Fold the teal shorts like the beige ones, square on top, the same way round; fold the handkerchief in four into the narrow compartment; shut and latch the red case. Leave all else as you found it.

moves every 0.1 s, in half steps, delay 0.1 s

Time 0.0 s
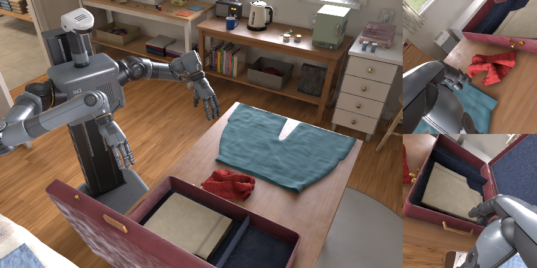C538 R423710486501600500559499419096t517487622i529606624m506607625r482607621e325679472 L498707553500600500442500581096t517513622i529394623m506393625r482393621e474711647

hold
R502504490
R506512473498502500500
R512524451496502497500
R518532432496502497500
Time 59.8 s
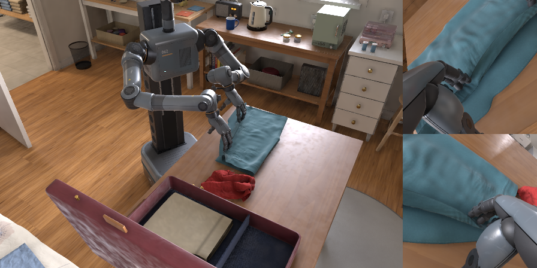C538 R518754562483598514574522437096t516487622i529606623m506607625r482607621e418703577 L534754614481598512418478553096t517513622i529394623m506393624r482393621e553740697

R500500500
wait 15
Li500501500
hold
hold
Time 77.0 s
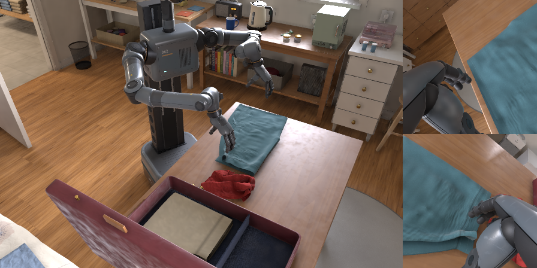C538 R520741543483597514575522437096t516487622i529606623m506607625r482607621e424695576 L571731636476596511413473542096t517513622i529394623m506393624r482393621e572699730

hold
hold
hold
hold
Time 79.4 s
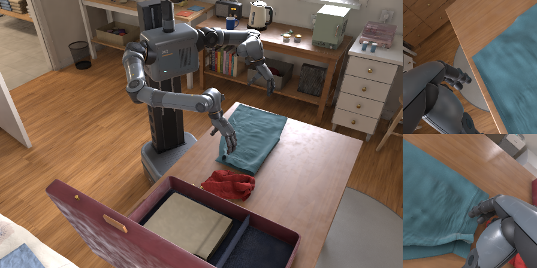C538 R521741542483598514575522437096t516487622i529606623m506607625r482607621e426696576 L573730638475596511413473541096t517513622i529394623m506393624r482393621e571699732

R500522502
R500528502
R502530502
R502532500
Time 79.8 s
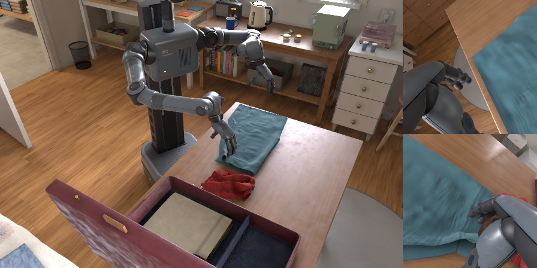C538 R521747542483598514575522437096t516487622i529606623m506607625r482607621e426698577 L572730638475596511413473541096t517513622i529394623m506393624r482393621e571699732

R500532502
R500530502
R502524502
R502516500
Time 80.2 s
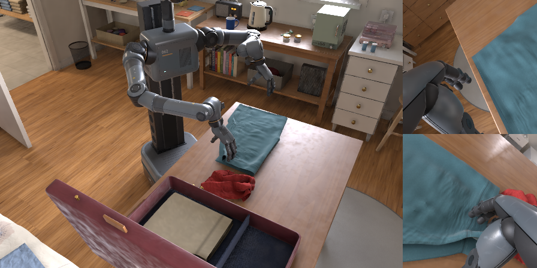C538 R521753542483598514575522437096t516487622i529606623m506607625r482607621e426701578 L572730638475596511413473541096t517513622i529394623m506393624r482393621e571699732

R500508500
hold
hold
hold
R493500505
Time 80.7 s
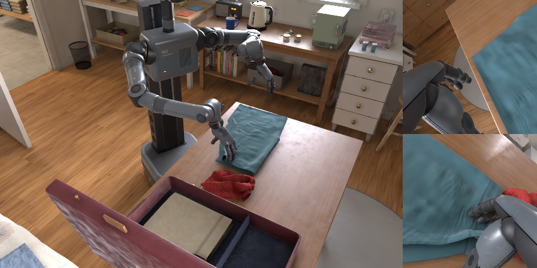C538 R521754542483598514575522437096t516487622i529606623m506607625r482607621e426701578 L572730638475596511413473541096t517513622i529394623m506393624r482393621e571699732

R486500507
R477500512
R473500513
R471500514
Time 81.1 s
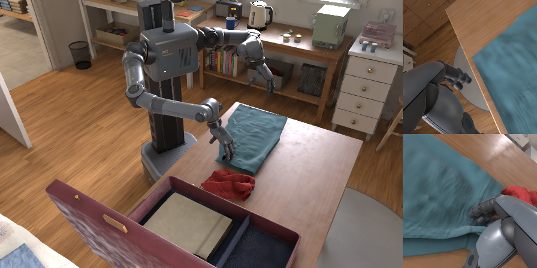C538 R518754544483598514575522437096t516487622i529606623m506607625r482607621e421702577 L573730638475596511413473541096t517513622i529394623m506393624r482393621e571699732

R473500515
R474498515
R474500515
R477500514
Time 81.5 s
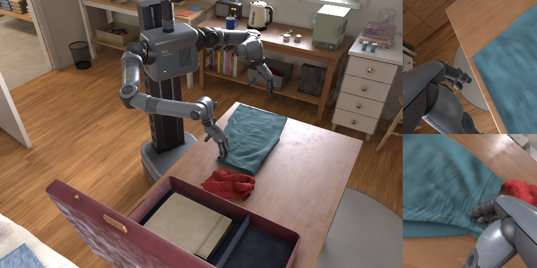C538 R512754548483598514575522437096t516487622i529606623m506607625r482607621e414702576 L573730638475596511413473541096t517513622i529394623m506393624r482393621e571699732

R477500512
R479500512
R479500512m500499499
R479500514
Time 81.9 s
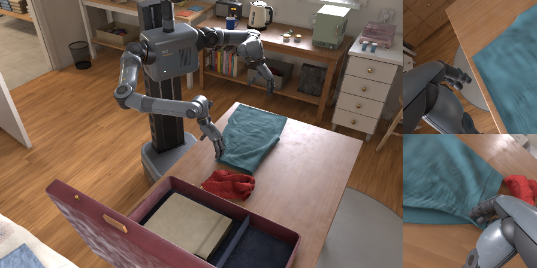C538 R507754550483598514575522437096t516487622i529606623m506607625r482607621e408702576 L573730638475596511413473541096t517513622i529394623m506393624r482393621e571699732

R479500512
R484500511
R484498511500500502500m500501500
R485494511e487504502
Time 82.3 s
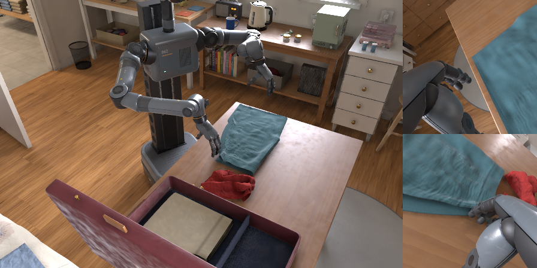C538 R503754553483598514575522437096t516487622i529606623m506606624r482607621e404702577 L572730638475596511413473541096t517513622i529394623m506393624r482393621e571699732

R485486511m500501500
R487470514m500500501
R491458514
R495462513
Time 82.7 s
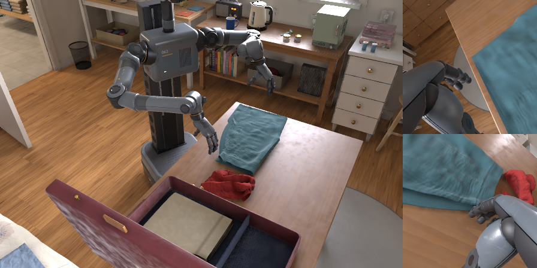C538 R500750556483598514575522437096t516487622i529606623m506607624r482607621e401700577 L572730638475596512413473541096t517513622i529394623m506393624r482393621e571699732

R496470509
hold
R500494500
R500500500
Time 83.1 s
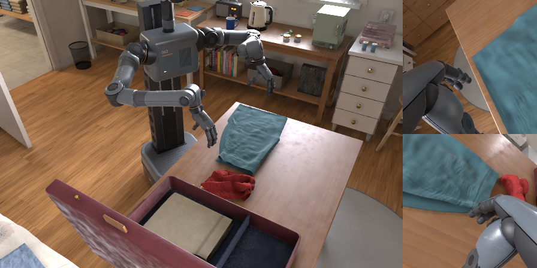C538 R500744557483598514575522437096t516487622i529606623m506607625r482607621e401699576 L572730638475596511413473541096t517513622i529394623m506393624r482393621e571699732

hold
hold
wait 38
R500498500500502500500t500503501i500499501r500498500 L500500498i500502501m500501500r500501500
R504496501500506500500t500513502i499488502m500494500r501493500 L506500491498508500500t500495501i499510501m500507500r501507500
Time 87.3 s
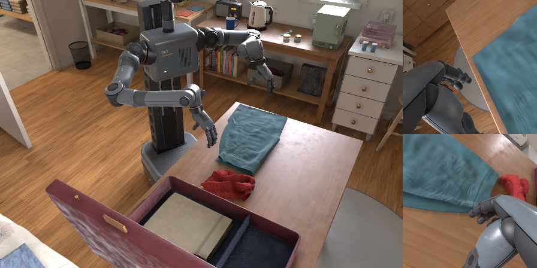C538 R500744557483597514574522437096t516488622i529606623m506607625r482607621e401699576 L573730638475596512413473541096t517513622i529394624m506393624r482393621e571699732

R507492504498512498500t500518502i498483502m500488500r501488500 L512500480496516497500t500489501i499515501m500512500r501512500
R511488504496518497500t500515501i499487500m500489500r501487500 L519500469497524495500t500489501i499511500m500513500r501512500
R515484507495524497500t500511500i499490500m500489500r501487500 L520500459495530495500t500488500i499510499m500513500r501512500
R516484509496528499500t500505500i500497500m500488500r501488500 L522500453495534495500t500487500i500505500m500512500r501513500
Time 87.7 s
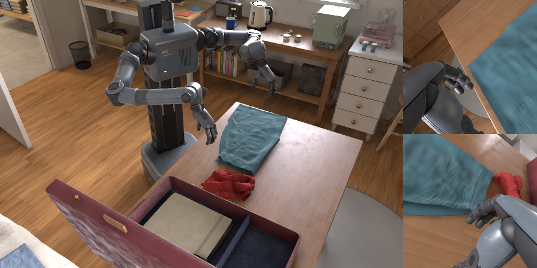C538 R502742558486598514566519427068t517506624i527588625m506594625r483591621e403698576 L576730632480597513421476556074t517500623i527410625m506408624r483408621e573699729

R518486512496528499500t500504500i500496500m500489500r501494500 L522500453495534495500t500494500i499506500m500505500r500505500
R520488514495526497500i500497500m500495500r500496500 L519500455493534494500t500494500i500504500m500505500r500505500
R519490516495526497500t500502500i500499500m500501500 L515500454493534494500t500494500i500505500m500501500
R521490517496528497500t501510500i500496500m500499500 L513498454493534494500t500498500i500501500m500502500r500502500
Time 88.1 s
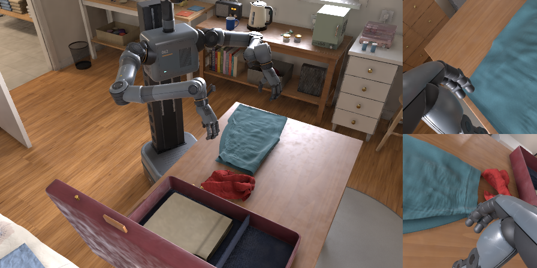C538 R506740561490599513552516416058t517510624i527584625m506584625r484584621e407696575 L580730623486598513435481574059t517491623i527416624m506415624r484415621e574700725

R523490519496528497500t500501500i500500499 L513498454493534494500t500495500i500503500m500502500r500501500
R523494519494526499500t500506499i500495499m500495499 L513500454495534497500t500501500i500499500m500501500
R522496521494526499500t500496500i500501500m500499500 L509500455495534497500i500499500
R524498523496526497500t500496500e540504504 L507500455493534494500
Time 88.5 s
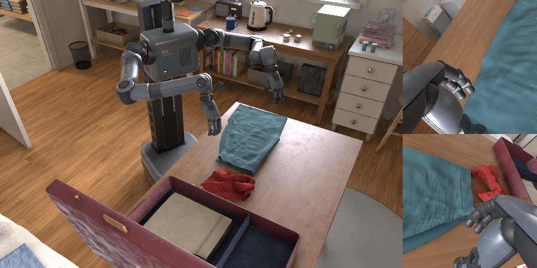C538 R512738565495599511531512406050t517515623i527581624m506582624r484583621e416695575 L583730611493599512459486590055t517489623i527418625m506417624r484417621e575702716

R524498523496528497500i500502500e544508507 L505500454493534494500
R525500526496530499500 L503502454495534497500
R527500528496530501500e555490509 L503506454494534499500
R529502530496530501500e557478510 L503510454496534501500
